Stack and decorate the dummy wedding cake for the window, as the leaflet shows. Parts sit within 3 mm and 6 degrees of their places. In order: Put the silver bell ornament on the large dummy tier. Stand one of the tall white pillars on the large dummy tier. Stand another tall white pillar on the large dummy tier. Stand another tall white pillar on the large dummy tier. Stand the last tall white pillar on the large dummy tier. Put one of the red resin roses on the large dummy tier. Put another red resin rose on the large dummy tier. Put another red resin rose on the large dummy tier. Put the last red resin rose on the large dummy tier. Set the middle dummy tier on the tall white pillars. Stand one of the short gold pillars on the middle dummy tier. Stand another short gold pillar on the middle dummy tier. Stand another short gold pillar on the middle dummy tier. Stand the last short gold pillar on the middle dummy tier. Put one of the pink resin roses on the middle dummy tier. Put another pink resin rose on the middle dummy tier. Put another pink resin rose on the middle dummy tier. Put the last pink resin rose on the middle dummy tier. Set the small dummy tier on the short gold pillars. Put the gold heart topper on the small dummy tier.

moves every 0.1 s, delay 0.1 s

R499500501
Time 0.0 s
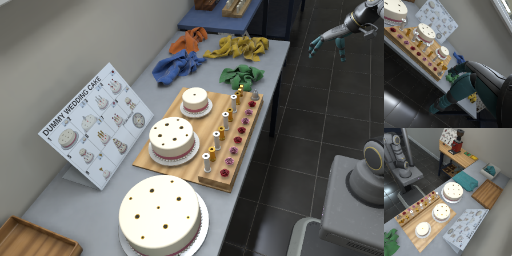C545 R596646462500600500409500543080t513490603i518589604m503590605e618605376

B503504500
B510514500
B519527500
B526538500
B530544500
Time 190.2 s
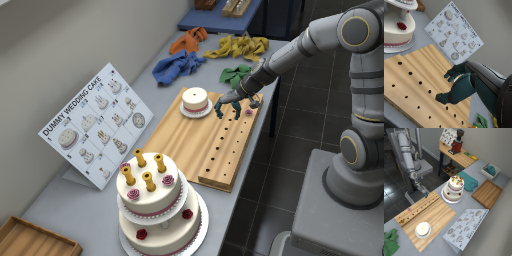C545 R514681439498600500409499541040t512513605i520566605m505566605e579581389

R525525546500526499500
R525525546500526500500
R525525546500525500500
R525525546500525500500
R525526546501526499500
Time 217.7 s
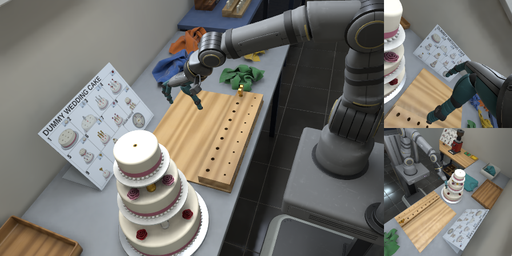C545 R480642417499600501413499550080t512480598i518570606m503597601e577574384

R531533559500498500500m500488503
R531533559500498500500t500509503m500488501
R530532560500498500500t500510502i500499500m500489501
R530533560500497500500t500510501m500487500
R530533560t500513501m500488500
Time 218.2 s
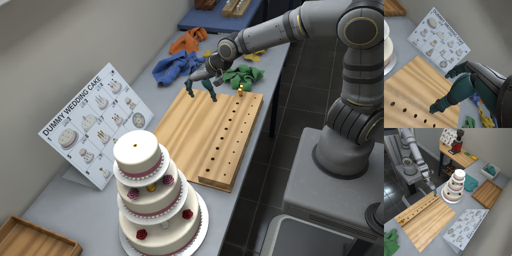C545 R492654437499600500412499548068t512493604i518568606m503581605e574575384

R531534561500497500500t500512500m500493500
R531533561t500511500m500495500
R531533561501498501500t500502500i500497500m500499500e466518530
R531533560501498501500t501506500i500493499m500496499
R531533560501497501500t500503500i500500499m500498500
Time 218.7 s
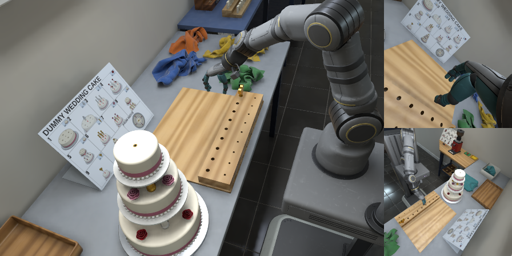C545 R506668462500600500410500544046t512508605i518566606m504569605e559581395

R531533559500497500500t500505500i500499500m500498500
R532533559500497500500t500501500i500504501m500500501
R532533559i500502500
R531533558500498500500t500499500i500502500
R531534558500498500500e494543550
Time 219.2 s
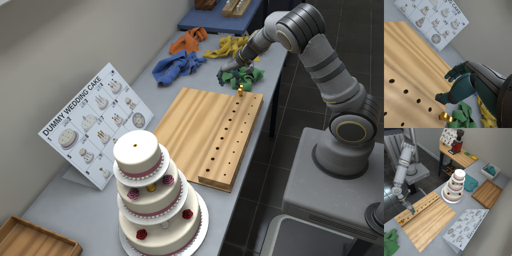C545 R520682485500600500409500541042t513512605i518566605m504567606e552593414

R529536555500498500500e499546549
R524541544501498500500e502544542
R517545531e503540534
R510543517
R505536509t500503500i500497500m500497500
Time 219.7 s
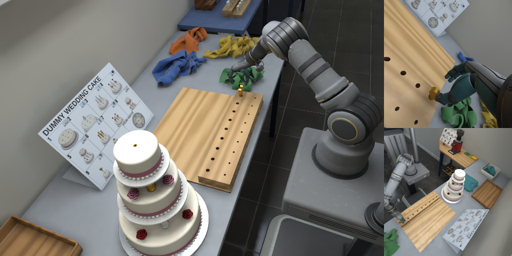C545 R529696502500600499408500539043t513512605i518567605m504567606e552608429

R501526503t500505500i500495500m500494500
R500517501500500500500t500505500i500495500
R499510500t500502500i500498500m500499500
Rt500507499i500495499m500497499
Rt500502500i500498500m500498500
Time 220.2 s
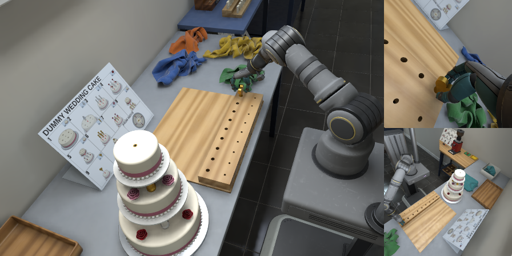C545 R531706505500600500408500538033t513516605i518562605m504562606e553615433

Rt500506499i500496499m500497499
Rt500498500i500501500m500501500
Rt500498500m500501500
hold
hold
R500500499
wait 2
R500499499
hold
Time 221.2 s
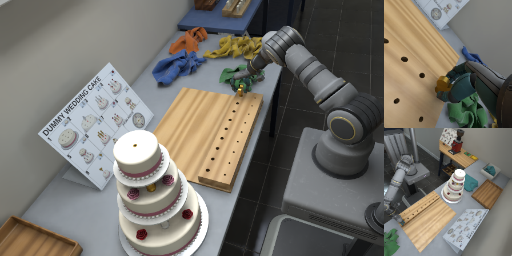C545 R531707504500600500408500538030t513518604i518561605m504561605e553615433

hold
hold
Rt500505500i500496500m500495500
hold
Rm500495500
Rt500504500i500496500m500495500
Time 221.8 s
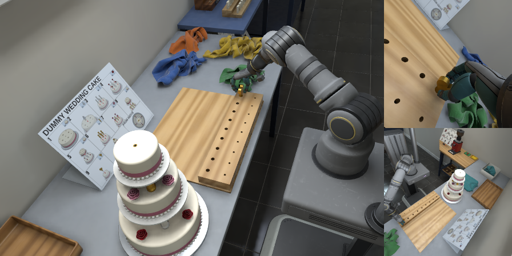C545 R531707504500600500408500538022t513522604i518557605m504557605e552615433

Rt500504500m500495500
Ri500496500m500495500
Rt500503500i500496500m500495500
Rt500504500i500496500m500495500
Ri500496500m500495500
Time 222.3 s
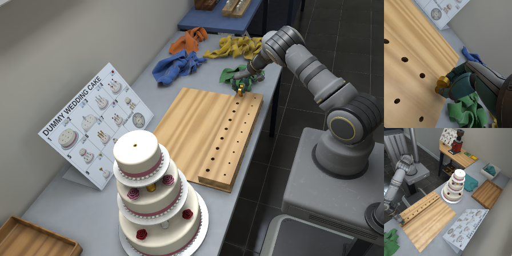C545 R531707504500600500408500538012t513526604i518552605m504550605e552615433

Rt500499500i500496500m500499500
Ri500496500
Rt500506498i500499499m500498498
Rt501513496i500497498m500495498
Rt501516495i500494497m500495498
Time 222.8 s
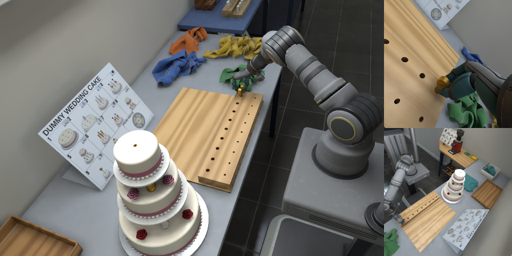C545 R531707504500600500408500538008t513528604i518549605m503548605e552615433

R500491500m500495498
R500476500t500513496m500494497
R496461493i499492497
R489451480
R481450465
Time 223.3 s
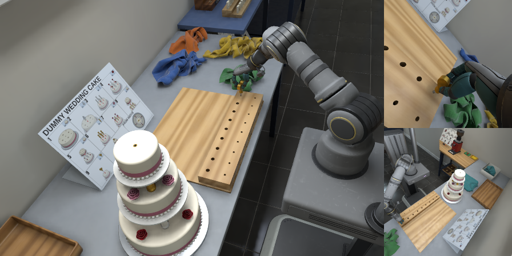C545 R530699503500600500408500538007t513529604i518549605m503547605e553611432

R475453453e496455454
R472457446e499456450
R470460443e504459448
R470461443e511461449
R470462442e517465451
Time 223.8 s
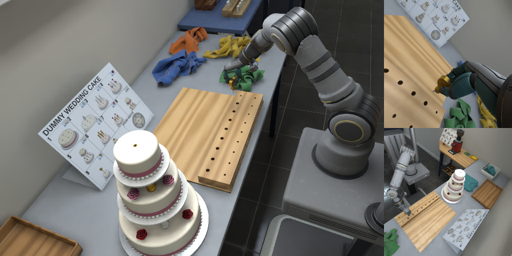C545 R518679483500600500408500539007t513529604i517549605m503547605e552590410

R470461442
R470461442
R469461442
R469461443
R469461443
